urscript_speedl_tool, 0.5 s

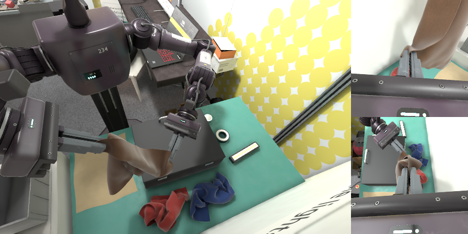R -131 303 144, 68 71 20, 36 -9 -93, 3. L 14 506 215, -37 34 -86, -91 4 41, 2. Base. Camera 848, 5 82 58, 100 -6 0

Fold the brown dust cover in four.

speedl(in_tool([0.005, -0.026, 0.036, -0.06, -0.10, -0.05]), a=5) # right
rq_move(255) # right
speedl(in_tool([-0.003, -0.043, -0.074, -0.23, -0.17, 0.48]), a=5) # left
rq_move(255) # left
set_base([0.000, 0.000, 0.000])
